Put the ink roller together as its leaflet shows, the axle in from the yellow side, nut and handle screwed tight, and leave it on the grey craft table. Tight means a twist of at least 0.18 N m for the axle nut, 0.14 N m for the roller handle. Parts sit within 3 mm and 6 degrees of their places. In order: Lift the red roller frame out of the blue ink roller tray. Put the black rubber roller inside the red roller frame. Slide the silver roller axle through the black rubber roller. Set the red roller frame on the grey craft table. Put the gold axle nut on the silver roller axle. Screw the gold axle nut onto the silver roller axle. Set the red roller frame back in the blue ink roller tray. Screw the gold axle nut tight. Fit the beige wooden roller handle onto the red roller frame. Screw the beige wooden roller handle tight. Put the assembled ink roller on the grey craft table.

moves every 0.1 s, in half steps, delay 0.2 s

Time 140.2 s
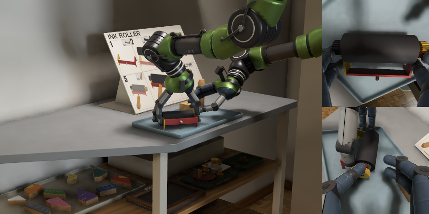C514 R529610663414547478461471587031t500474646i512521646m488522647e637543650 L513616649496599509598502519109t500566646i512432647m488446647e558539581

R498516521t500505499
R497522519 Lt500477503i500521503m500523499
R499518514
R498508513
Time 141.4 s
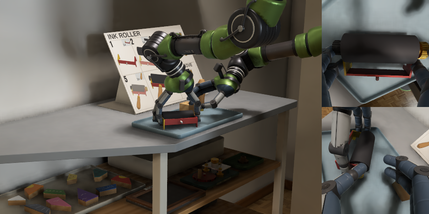C514 R529608663414547479462470588028t500477645i512521646m488522647e639544649 L513616649497600509598502518109t500566646i512433647m488446647e558539581

R504514497
R501512504
R499506506
R499500508t500500501
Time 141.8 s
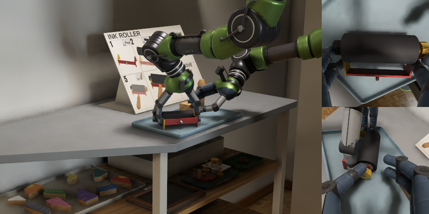C514 R529610662414547479462470588028t500477645i512521646m488522647e639544649 L513616649497600509598502518109t500566646i512433647m488446647e558539581

R498500513
R497500517
R497504519
R497508519t500504499
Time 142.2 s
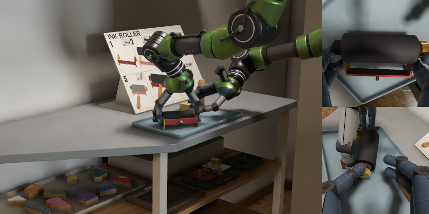C514 R529610664414547478462471588032t500473647i512521646m488522647e638544650 L513616649496599509598502519109t500566646i512433647m488446647e558539581

R496516521t500506499
R497524519t500505499
R497520517
R498508513t500498500
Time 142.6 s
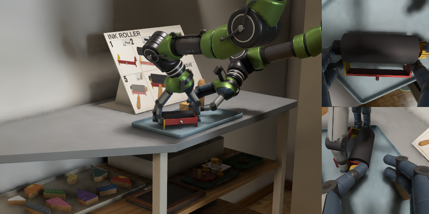C514 R528613667414547478462471588025t500480645i512521646m488522647e635543652 L513616649497600509598502519109t500566646i512433647m488446647e558539581

R499490508
R500476502t500498500
R504470489
R507472472
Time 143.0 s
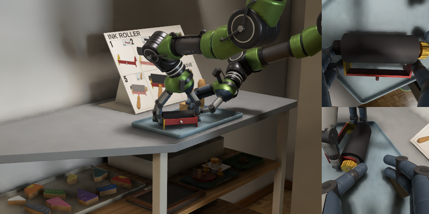C514 R528611669414547479462470588027t500478645i512521646m488522646e634542653 L513616649497599509598502518109t500566646i512433647m488446647e558539581

R511482461
R511494461
R509506472
R505512485
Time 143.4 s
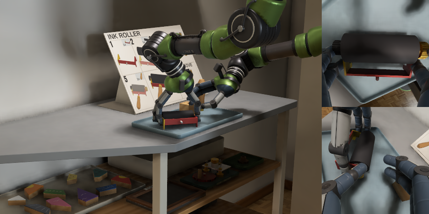C514 R529608663414547479462470588027t500477645i512521646m488522647e639544649 L513616649497600509598502518109t500566646i512433647m488446647e558539581

R502514498
R501510504
R499504508
R499500508
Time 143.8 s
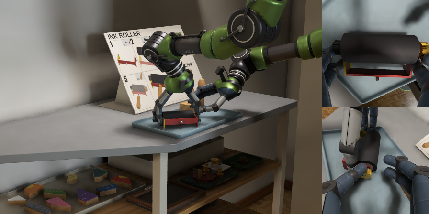C514 R529610662414547479462470588028t500477645i512521646m488522647e639544649 L513616649497600509598502518109t500566646i512433647m488446647e558539581

R498500513
R499500516t500501500
R497502519t500502500
R497508519t500504500
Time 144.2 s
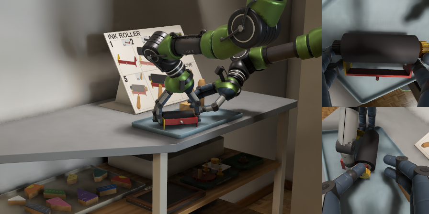C514 R529610664414547478462471588031t500474646i512521646m488522647e638544650 L513616649496599509598502519109t500566646i512433647m488446647e558539581

R497516519t500504500
R499520516
R499518514
R498510513
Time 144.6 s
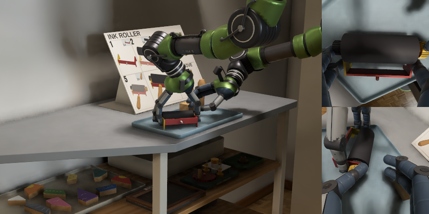C514 R528612667414547479462471588025t500479645i512521646m488522647e635543652 L513616649497600509598502519109t500566646i512433647m488446647e558539581

R499492508t500498500
R500476502t500498500
R504468489
R507470472
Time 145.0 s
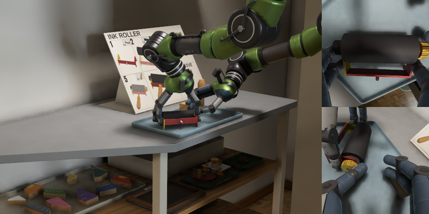C514 R528612669414547479462470588027t500478645i512521646m488522646e634542653 L513616649497600509598502518109t500566646i512433647m488446647e558539581

R511482461
R509494462
R509508472
R505512485
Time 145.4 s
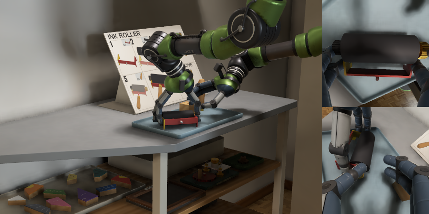C514 R529608663414547479462470588028t500477645i512521646m488522647e639544649 L513616649497600509598502518109t500566646i512433647m488446647e558539581

R504514497
R501510504
R499504508
R499500508
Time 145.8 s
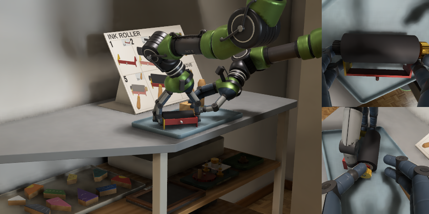C514 R529610662414547479462470588028t500477645i512521646m488522647e639544649 L513616649497600509598502518109t500566646i512433647m488446647e558539581

R498500513
R497500515
R497504519
R497508519t500504499
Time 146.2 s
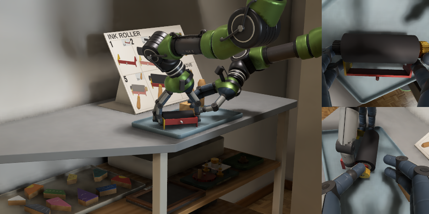C514 R529610663414547478462471588032t500473646i512521646m488522647e638544650 L513616649496599509598502519109t500566646i512433647m488446647e558539581

R498516521t500506499
R497524519t500505499
R497520517
R498508513t500499501
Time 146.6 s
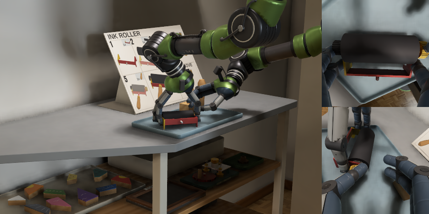C514 R528612667414547478462471588025t500480645i512521646m488522647e635543652 L513616649497600509598502519109t500566646i512433647m488446647e558539581

R499490508t500498501
R500476502t500498501
R504468489t500498500
R508472474
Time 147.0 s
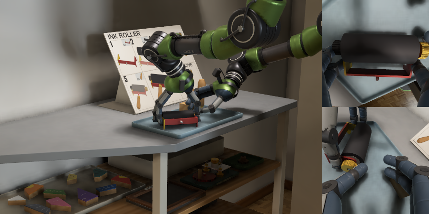C514 R528612669414547479462470588027t500478646i512521646m488522646e634542653 L513616649497599509598502518109t500566646i512433647m488446647e558539581

R511482461
R511494461
R509506470
R505512483
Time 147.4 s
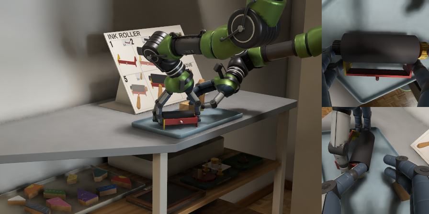C514 R529608663414547479462470588028t500477645i512521646m488522647e639544649 L513616649497600509598502518109t500566646i512433647m488446647e558539581

R503510493
hold
hold
R502500500
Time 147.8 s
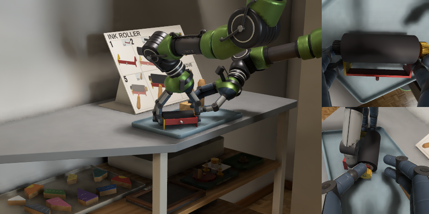C514 R529610661414547479462470588028t500477645i512521646m488522647e639544649 L513616649497600509598502518109t500566646i512433647m488446647e558539581

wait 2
R500502502
R499504506
R500502510
R498500513
